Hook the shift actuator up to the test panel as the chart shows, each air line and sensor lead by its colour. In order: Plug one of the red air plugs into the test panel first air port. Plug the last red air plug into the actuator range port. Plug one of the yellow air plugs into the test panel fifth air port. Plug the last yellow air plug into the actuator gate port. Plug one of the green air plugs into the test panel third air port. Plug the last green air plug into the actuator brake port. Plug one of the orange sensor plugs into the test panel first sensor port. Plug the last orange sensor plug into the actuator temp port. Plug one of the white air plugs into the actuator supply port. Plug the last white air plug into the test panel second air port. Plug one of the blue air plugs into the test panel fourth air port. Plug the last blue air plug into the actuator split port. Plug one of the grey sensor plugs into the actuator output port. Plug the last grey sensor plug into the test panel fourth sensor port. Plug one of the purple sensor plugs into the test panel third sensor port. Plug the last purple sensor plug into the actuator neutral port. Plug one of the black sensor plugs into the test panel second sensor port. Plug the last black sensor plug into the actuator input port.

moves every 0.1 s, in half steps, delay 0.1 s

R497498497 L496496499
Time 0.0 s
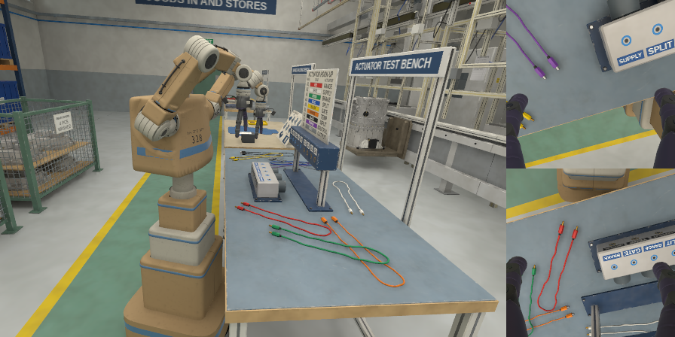C518 R491554546500600500520500598126t500426646i500574647e456483499 L512575638500600500480500402126t500575646i500426647e469491672

R497494497 L497492497
R496484499e512494503 L497482497e498478491
R496470499e518484503 L499468498e495458488
R497456497e517474504 L498456500e493446488
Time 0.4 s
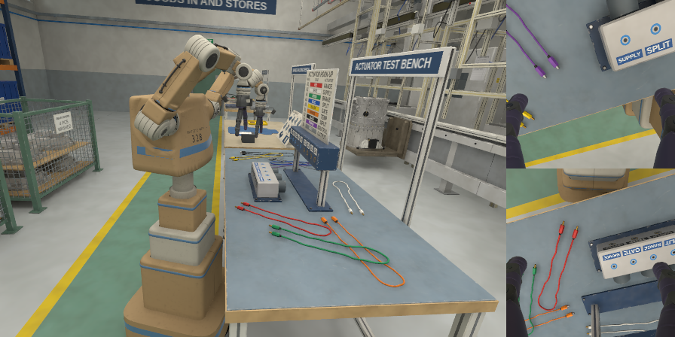C518 R491551546500600500520500598126t500426646i500574647e457481499 L512571638500600500480500402126t500575646i500426647e468486671

R497448497e510468511 L496448499e489444487
R496446499e505466512 L496446499e491444487
R496454499e506466508 L498450500e496450491
R498458500e507466506 L499456498e500454494
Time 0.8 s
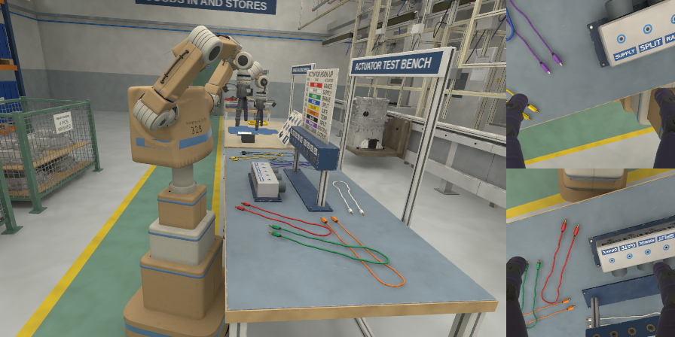C518 R491541546500600500520500598126t500426646i500574647e459474500 L512561638500600500480500402126t500575646i500426647e466475669

R499458498e505464505 L497458497e501454494
R497456497e501460504 L497454497e500454494
R496456499e501460504 L496454499e500454494
R496456499e501460504 L496456499e500454494
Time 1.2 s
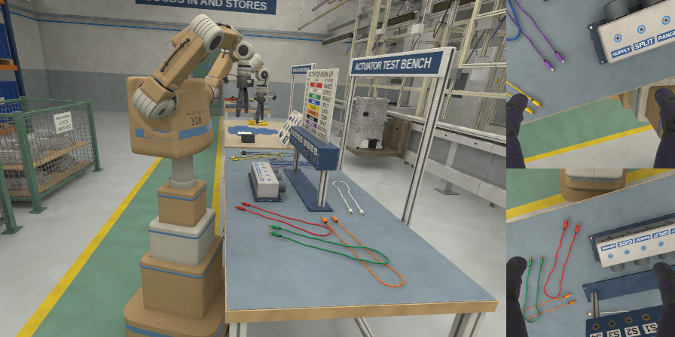C518 R491533545500600500520500598126t500426646i500574647e459467501 L512553638500600500480500402126t500575646i500426647e466467668

R496454499e499458504 L499454498e500452494
R497454497e499456504 L499452498e500450494
R497458497e501458502 L496456499e500452494
R497468497e507464498 L496466499e505458495
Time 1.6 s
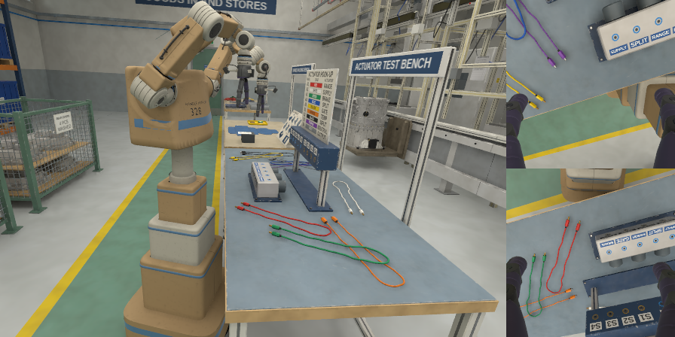C518 R491524546500600500520500598126t500426646i500574647e459458501 L512544638500600500480500402126t500575646i500426647e465457667

R497478497e509476498 L499476498e505468495
hold
hold
L496496499
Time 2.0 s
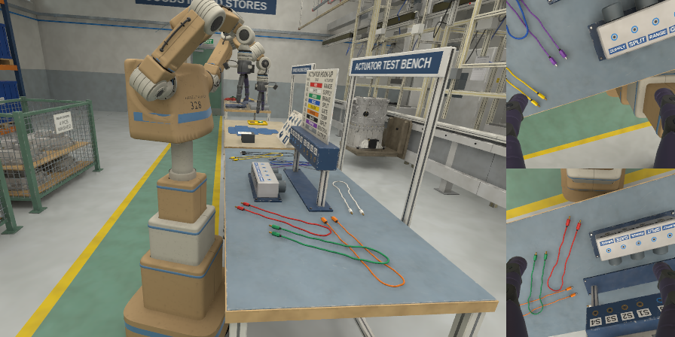C518 R491520545500600500520500598126t500426646i500574647e460453500 L512541638500600500480500402126t500575646i500426647e465450666

hold
hold
hold
hold
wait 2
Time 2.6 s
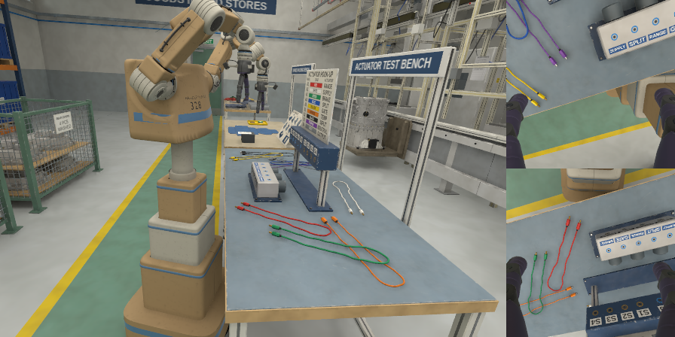C518 R491520545500600500520500598126t500426646i500574647e460453500 L512541638500600500480500402126t500575646i500426647e465450666

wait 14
R509518465500494502500t500510500i500490500e504498470 L497516495500466500500t500489500i500511500e526526521
R520538429501486504500t500512500i500488500e503496441 L497532495500430500500t500488500i500512500e545552543
R525554401500482506500t500511500i500489500e503500424 L497536495500414500500t500489500i500511500e544554538
R521560394500482506500t500508499i500490499e509512424 L497530495502416500500t500492499i500510499e528534520
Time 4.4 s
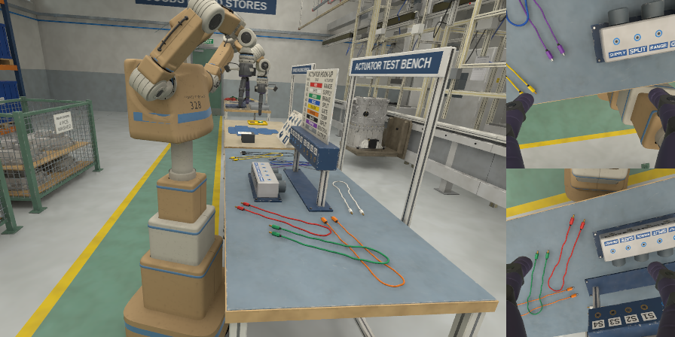C518 R493525539498600500515501599115t500434647i500565647e460452494 L512544637500600500505500400114t500566647i500435647e470455670

R510564389500482508500t500506500i500489500e514522423 L495526495502416499500t500494500i500511500
R502566387498484508500t500505500i500489500 L495524497500416498500t500495500i500511500
R495566389499486506500t500506500i500488500 L494524499500416500500t500494500i500512500
R489568390499488506500t500507500i500489497 L496524499500414500500t500493500i500512496
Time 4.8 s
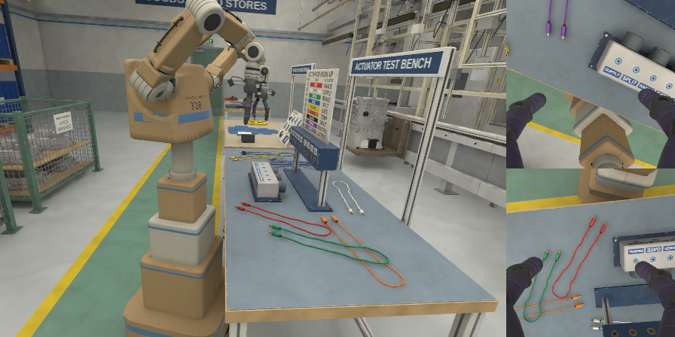C518 R497540513492600499501501600092t500443646i500551647e463458472 L512552637500600500568500426092t500557646i500449647e475462674

R481568390499490504500t500508500i500489492 L499522498500414500500t500492500i500512492
R472566392498492501500t500508500i500488486 L497520495500416500500t500492500i500513485
R465566394498492500500t500508498i500488487 L497520495500416498500t500492497i500511487
R459566396499494498500t500508494i500489491 L497520497500416498500t500492495i500510492
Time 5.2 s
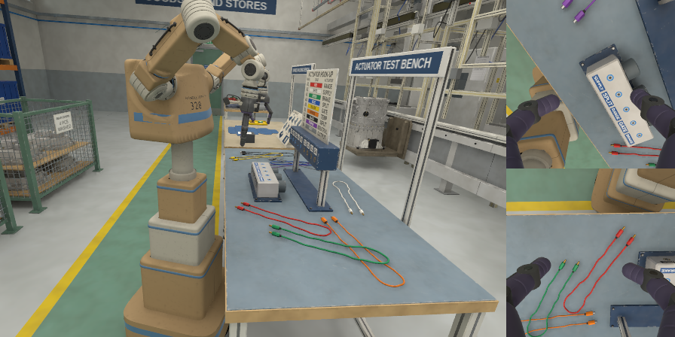C518 R492556490489599498493501600066t500453646i500535637e460466454 L512557636500600500598500481065t500547646i500466636e478464674

R452564397501496494500t500508491i500489496 L497520497500414500500t500492491i500510497
R448564398502496490500t500509489i500491499e441562400 L497520497500414500500t500489488i500506499
R445560401502498486500t500511489 L497522497500414500500t500489489i500505500
R446554412502498484500t500509493i500496500 L497522497500414500500t500491493i500505500e518520501
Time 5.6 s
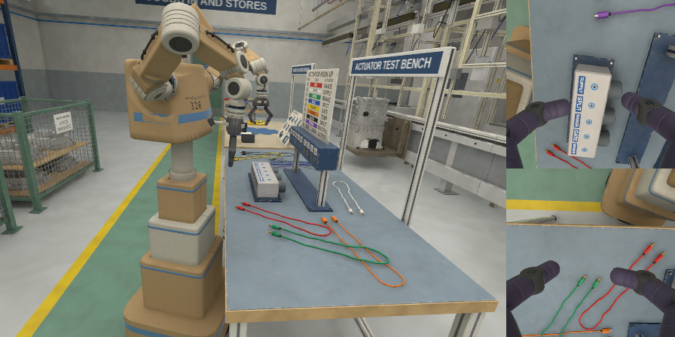C518 R484568471493600500490500599045t500463637i500524631e451475439 L512561636500600500594500535045t500536637i500475631e480466674

R466530448t500507496 L496522499500416500500t500494497i500504500
R486508482t500505499 L498524500500414498500t500495499
Rt500505500 L499528502501414498500t500495500
Rt500504500 L500530502500416500500i500501499
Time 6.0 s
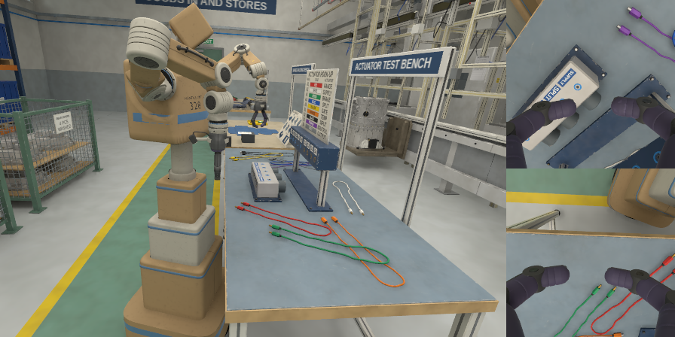C518 R477576458500600501489499599031t500474630i500521631e439483427 L511567635500600500549500587030t500526630i500479631e484470674

Rt500505499i500496498 L498534500500414500500t500495499i500505498
R498498501t500503500i500500499 L497534497500420500500t500500499i500502499
Rt500501499i500497499 L497522497499448498500t500498499i500504499
Rt500500501i500502501 L496506499499482498500t500500501i500497501
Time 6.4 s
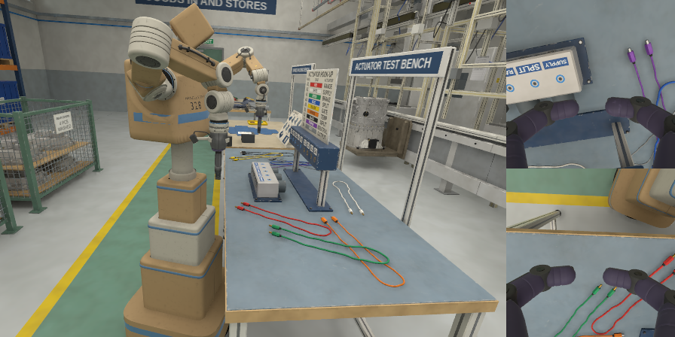C518 R477576459500600500489500599024t500479630i500519630e439483428 L512575635500600501492499600023t500522629i500482629e487474673

Lt500499501
L498498501500500500500
hold
hold
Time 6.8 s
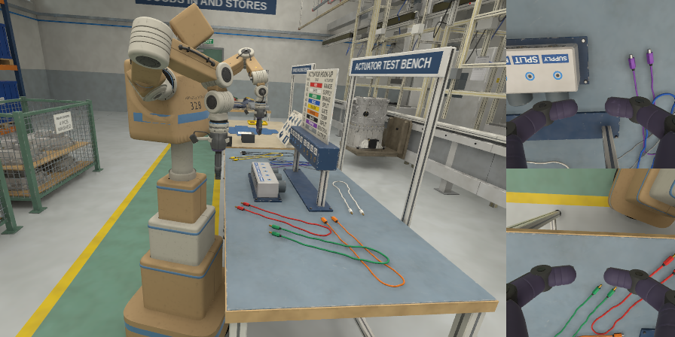C518 R477576459500600500489500599025t500478630i500520630e439483428 L511575635500600500489500599025t500521630i500480630e487474673

R498496500 L498496500
R496494499 L496494499
hold
hold
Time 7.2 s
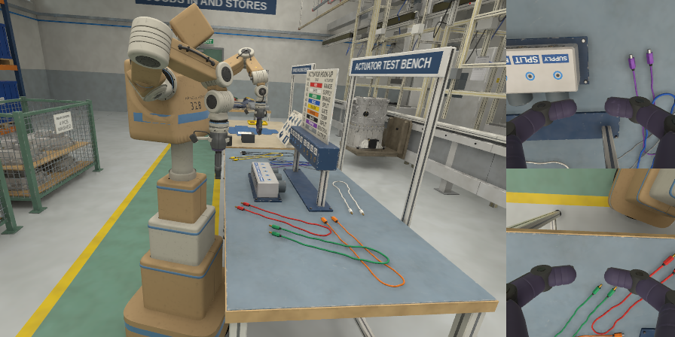C518 R477575458500600500489500599026t500478631i500520630e439483428 L511575635500600500489500599025t500521630i500479630e487474673

L498498501
hold
E500493
E500475
E500457
E500452
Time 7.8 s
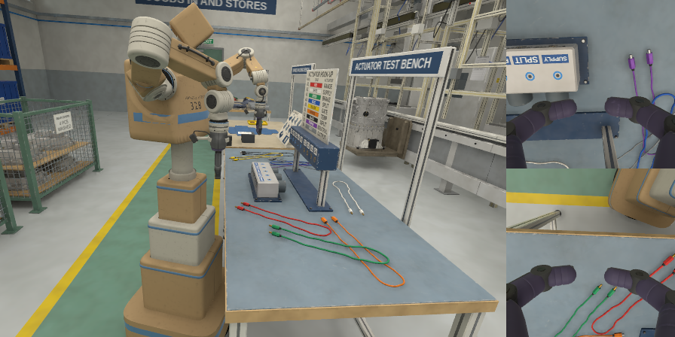C518 R477575458500600500489500599026t500478631i500520630e439483428 L511575635500600500489500599025t500521630i500479630e487474673

hold
hold
hold
hold
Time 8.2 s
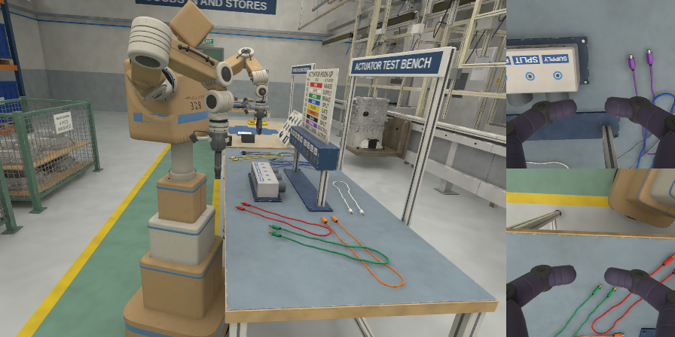C518 R477575458500600500489500599026t500478631i500520630e439483428 L511575635500600500489500599025t500521630i500479630e487474673

hold
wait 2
R511514536500478498500e538514512
R525532571502454499500
R532540591504432499500
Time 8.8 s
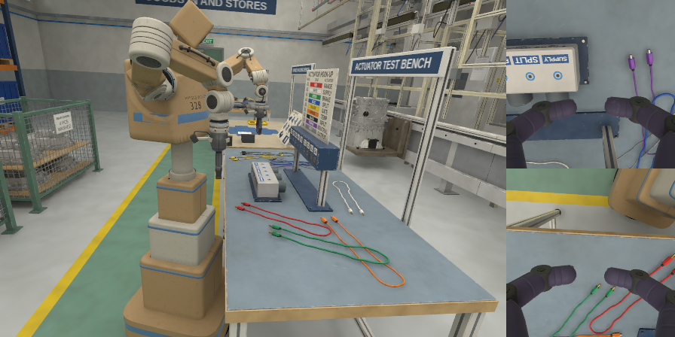C518 R478577461500600501483500599026t500478631i500520630e442484428 L511575635500600500489500599025t500521630i500479630e487474673

R533540595506420500500e586528549
R530540590509412498500
R528538584509410496500
R525534579510412494500
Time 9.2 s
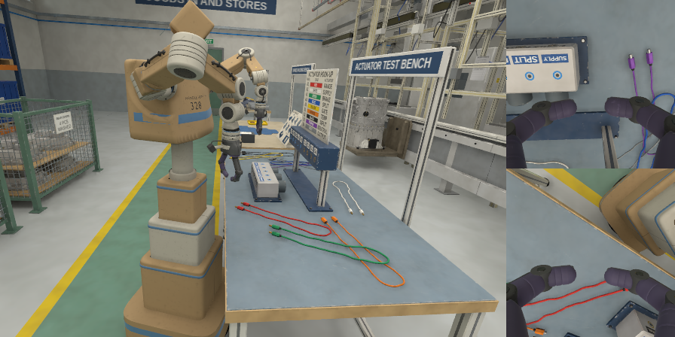C518 R485586480498600504433496574026t500478631i500520630e460489439 L511575635500600500489500599025t500521630i500479630e487474673

R526532577510412494500
R529532573510412492500
R527532573510412492500e545520559
R524532574511412490500e541518564
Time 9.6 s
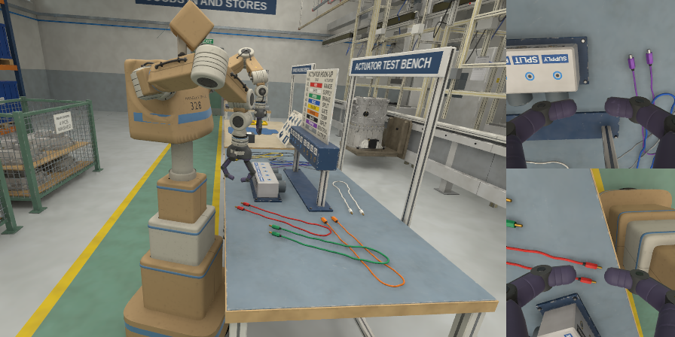C518 R492595499497599510401496510026t500478631i500520630e474495453 L511575635500600500489500599025t500521630i500479630e487474673

R526534575511412488500
R527538579511410488500
R529542580509414488500
R529556580510418486500
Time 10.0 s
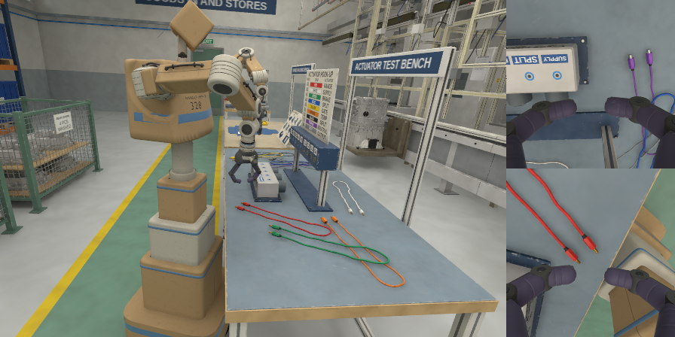C518 R499603516495599515415504448026t500478631i500520630e482501469 L511575635500600500489500599025t500521630i500479630e487474673

R527566573510426486500
R517572546509446490500
R506568518506470493500e502562525
R500542500503488495500
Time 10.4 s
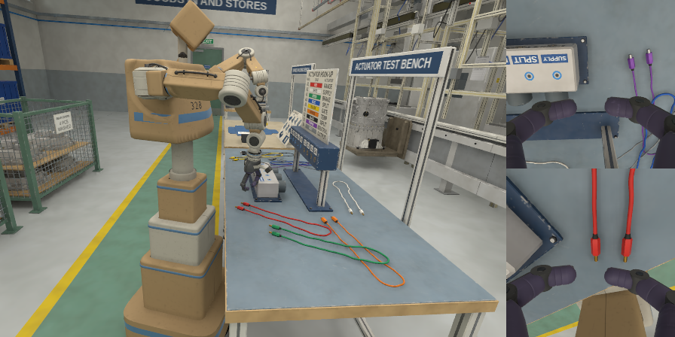C518 R503616529494598518447512416026t500478631i500520630e485510480 L511575636500600500489500599025t500521630i500479630e487474673

hold
hold
hold
R489520503t500501499
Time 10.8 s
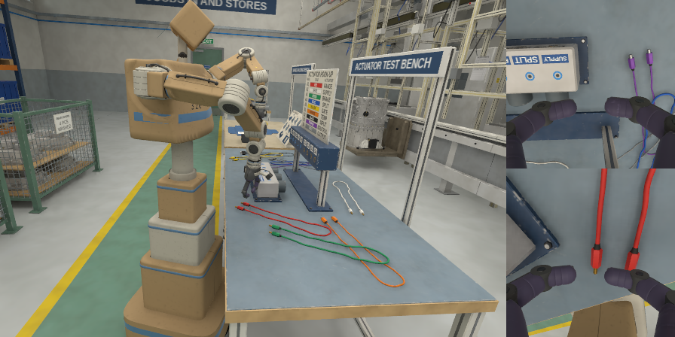C518 R504621529495598519452514414026t500478631i500520630e485515481 L511575635500600500489500599025t500521630i500479630e487474673

R480544505t500503498i500496498e495550505
R483552504t500503499i500497500e492558506
R489546501t500503499i500495498
R494538500t500506498i500492497
